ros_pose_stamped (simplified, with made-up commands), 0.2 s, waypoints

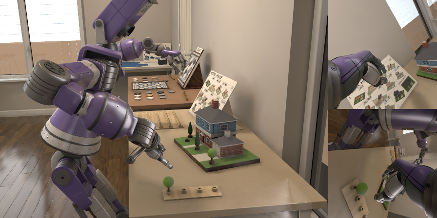R 249 -325 118, 61 21 -76, -33 95 0, 37, tips 15 11 125, 15 83 125, 6 43 74, -10 40 66. L 421 413 318, 40 -14 -91, -85 31 -42, 12, tips 14 -33 124, 23 -61 125, 6 -61 125, -10 -40 66. Base. Camera 150 -1354 592, 10 96 -27, 99 -11 -2
right_pose: {position: {x: 0.2486, y: -0.3246, z: 0.1180}, orientation: {x: -0.155, y: 0.925, z: 0.057, w: 0.342}}
right_gripper: {position: 0.0374}
right_thumb: {thumb_x: 0.0149, thumb_y: 0.0107, thumb_z: 0.1246}
right_index: {index_x: 0.0152, index_y: 0.0828, index_z: 0.1254}
right_middle: {middle_x: 0.0061, middle_y: 0.0433, middle_z: 0.0739}
right_ring: {ring_x: -0.0098, ring_y: 0.0404, ring_z: 0.0660}
left_pose: {position: {x: 0.4206, y: 0.4127, z: 0.3179}, orientation: {x: -0.558, y: 0.801, z: -0.178, w: 0.125}}
left_gripper: {position: 0.0125}
left_thumb: {thumb_x: 0.0144, thumb_y: -0.0333, thumb_z: 0.1244}
left_index: {index_x: 0.0234, index_y: -0.0606, index_z: 0.1251}
left_middle: {middle_x: 0.0064, middle_y: -0.0610, middle_z: 0.1254}
left_ring: {ring_x: -0.0098, ring_y: -0.0399, ring_z: 0.0658}
base: {forward: 0.0000, left: 0.0000, turn_left: 0.000}

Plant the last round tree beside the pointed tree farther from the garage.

right_pose: {position: {x: 0.2271, y: -0.3500, z: 0.0999}, orientation: {x: -0.164, y: 0.925, z: 0.057, w: 0.337}}
right_gripper: {position: 0.0376}
right_thumb: {thumb_x: 0.0150, thumb_y: 0.0104, thumb_z: 0.1247}
right_index: {index_x: 0.0152, index_y: 0.0830, index_z: 0.1254}
right_middle: {middle_x: 0.0060, middle_y: 0.0433, middle_z: 0.0740}
right_ring: {ring_x: -0.0099, ring_y: 0.0406, ring_z: 0.0658}
left_pose: {position: {x: 0.4211, y: 0.4128, z: 0.3174}, orientation: {x: -0.559, y: 0.801, z: -0.177, w: 0.125}}
left_gripper: {position: 0.0126}
left_thumb: {thumb_x: 0.0145, thumb_y: -0.0331, thumb_z: 0.1244}
left_index: {index_x: 0.0234, index_y: -0.0612, index_z: 0.1251}
left_middle: {middle_x: 0.0064, middle_y: -0.0604, middle_z: 0.1253}
left_ring: {ring_x: -0.0098, ring_y: -0.0400, ring_z: 0.0655}
base: {forward: 0.0000, left: 0.0001, turn_left: 0.000}
